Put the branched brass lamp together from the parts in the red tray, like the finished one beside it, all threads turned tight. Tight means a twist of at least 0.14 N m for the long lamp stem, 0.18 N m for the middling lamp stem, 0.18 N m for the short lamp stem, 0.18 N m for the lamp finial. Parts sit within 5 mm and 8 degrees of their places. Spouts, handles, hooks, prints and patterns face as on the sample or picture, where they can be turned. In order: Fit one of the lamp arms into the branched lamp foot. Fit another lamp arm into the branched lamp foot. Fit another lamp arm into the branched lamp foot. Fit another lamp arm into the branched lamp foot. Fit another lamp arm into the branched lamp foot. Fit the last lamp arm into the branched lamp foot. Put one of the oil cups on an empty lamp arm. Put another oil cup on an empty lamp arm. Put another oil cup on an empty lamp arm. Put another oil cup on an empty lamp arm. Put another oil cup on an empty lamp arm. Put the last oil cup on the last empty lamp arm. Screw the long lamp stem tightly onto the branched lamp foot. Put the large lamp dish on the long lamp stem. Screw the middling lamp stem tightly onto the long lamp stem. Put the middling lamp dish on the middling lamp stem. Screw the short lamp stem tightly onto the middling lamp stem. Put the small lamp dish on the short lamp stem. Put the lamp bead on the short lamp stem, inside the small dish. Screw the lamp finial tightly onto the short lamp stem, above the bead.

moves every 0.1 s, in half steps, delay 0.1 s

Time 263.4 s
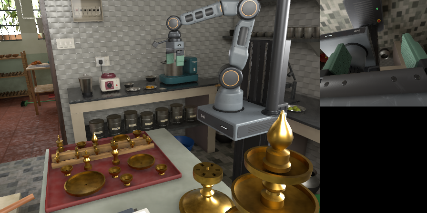C517 R516547569500600500459500591094e598485553

hold
R499500497498490504500
R499498493497474507500
R500496485490454513500
R499496478485434520500
R498494473478418521500
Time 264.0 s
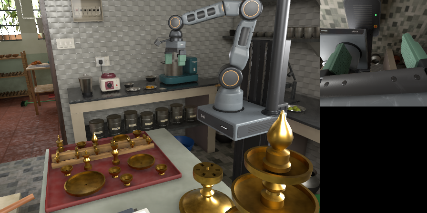C517 R516546566493600493437501578094e601486552

R500494470474410519500
R500494470471410516500
R504494471472416510500
R505494478476434505500
R504496485484454502500
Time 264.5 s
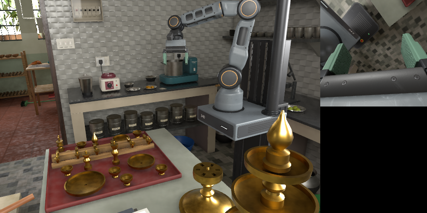C517 R517545558497593463400500509094e599485551

R501498492491474501500
hold
R500500500
hold
hold
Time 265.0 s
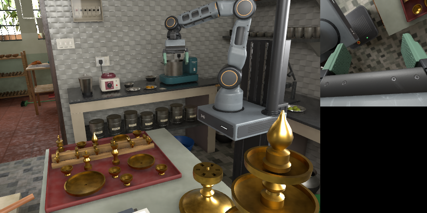C517 R517544557503591458400500493094e595484552

B498500505
B492500518
B485500536
R504498500 B478499552
B474498562
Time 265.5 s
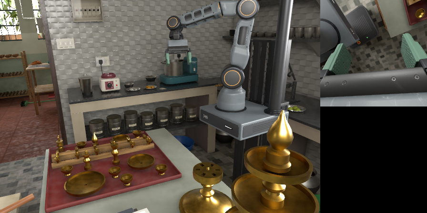C517 R522544553506591458401500486094e598484553

B472498566
R500500500 B473498563
B475499556
B480499545
B487499530
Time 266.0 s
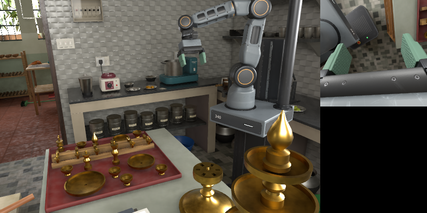C517 R538544543515591461407500464094e613484561

B494500514
R496500500 B500500507
R497500501 B503500516
B505500532
B507500547
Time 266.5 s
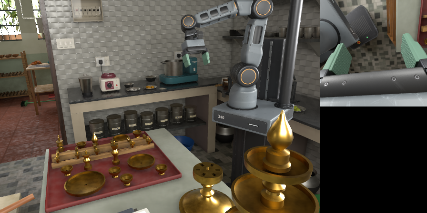C517 R541544539518591462410500457094e615484563

R501500498 B509500557
R499500497500498500500 B511500565
B512500571
B512501575
B512501576
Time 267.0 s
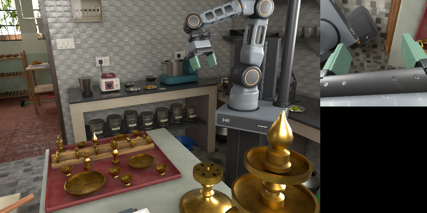C517 R548544519527591467422500437094e614484560

R502500501 B511501573
B511501568
B510501561
B508500551
B506500539
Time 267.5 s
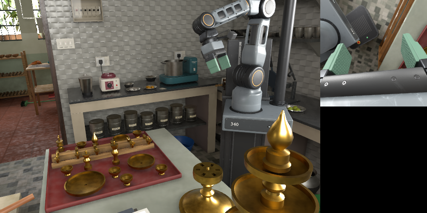C517 R560544500534591475441500419094e614484556

R499500502 B504500527
B502500513
R497500501
hold
hold
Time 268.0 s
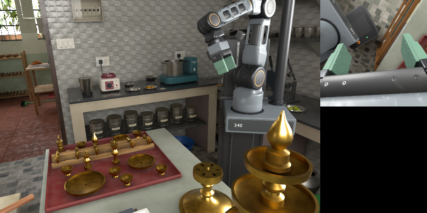C517 R564544495536591477446500416094e614484554

R500500500500502500500
hold
hold
hold
B500500499
B501500492
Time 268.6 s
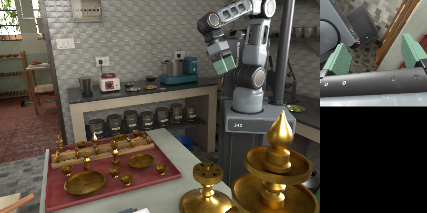C517 R564544495535591477445500416094e614484554

B503500481
B505500468
R498500499 B507500458
B508500448
B509499439
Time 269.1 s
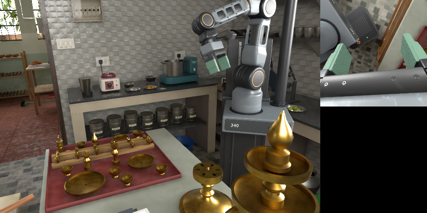C517 R556544498533591473437500422094e613484552

B511499432
B512499428
B512499425
R499500502 B512499423
B512499423
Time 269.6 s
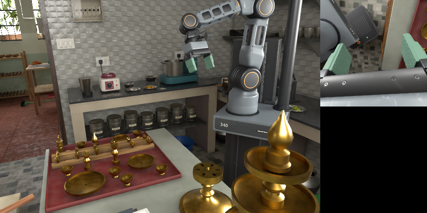C517 R539544508524591465419500442094e608484545

B512499426
B511499429
B510499435
B509499443
B508499452
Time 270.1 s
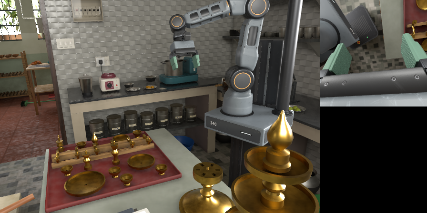C517 R525544523514591460406500466094e601484540

B506499462
B504500473
R501500498 B502500485
hold
hold
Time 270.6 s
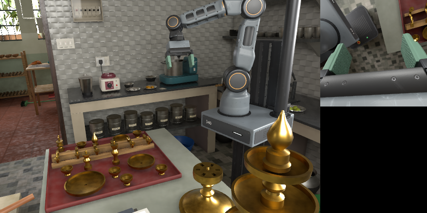C517 R521544530510591459403500476094e598484538

hold
B502500497
B510500485
B520499466
B530499451
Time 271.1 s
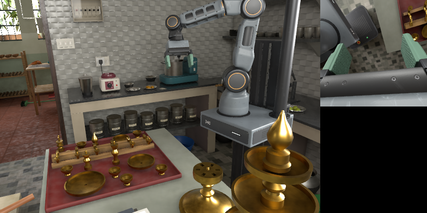C517 R518544531509591459402500479094e596484537

B535498445
R499500502 B535498446
B529499454
B519499472
hold
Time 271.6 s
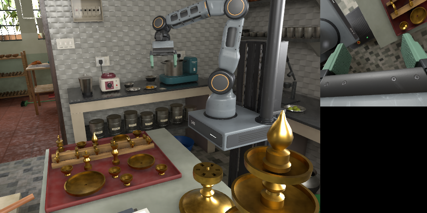C517 R501544538501591458400500498094e579484529

R503498499
hold
hold
R496504498500500500460 B500500500
R494518493504496502460
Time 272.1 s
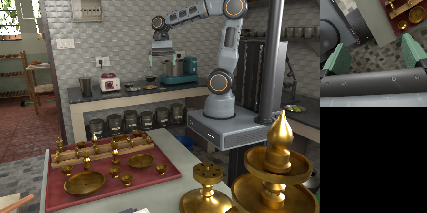C517 R500544538501591458400500498094e577484529

R485540485510494502460
R472568475515490504460
R464590467521486507460
R459606463525482507460
R458612460525482507465
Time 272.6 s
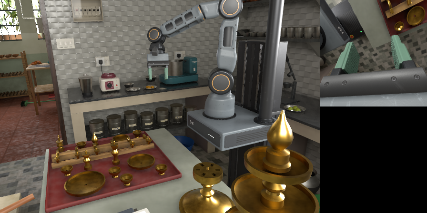C517 R494561532500595470401497489057e573484532

R456614460525482507500
R458614460526482505500
R458616460524482504500
R459616463523482503500
R464610467521484502500
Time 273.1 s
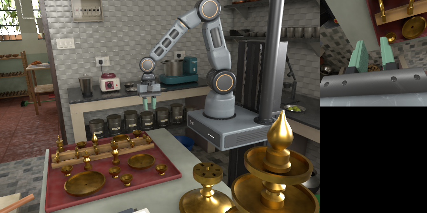C517 R482592521500600493404498471026e548486532

R471598472518488503500
R483574484510494502500
R493550495504498502500
R497524501
R500508500
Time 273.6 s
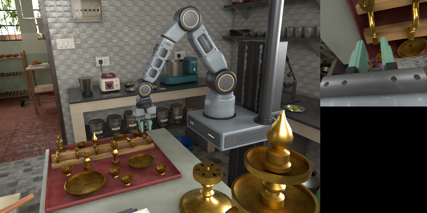C517 R477613516499600504407500464026e527495525

R500500500500500500500
hold
R500502500
R497512503
R496526505
R498536506
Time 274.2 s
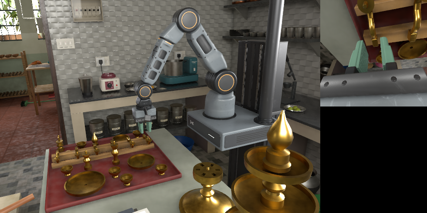C517 R477615516498600504407500464026e525496525

R498540504
R499534502
R500522500
R500510500497500501500
hold
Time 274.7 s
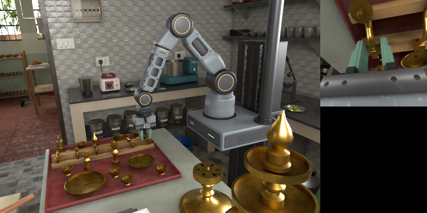C517 R476624517498600504407500464026e518500524

R502500501500502500500
R500500500500502500474
R500500500500500500500
hold
hold
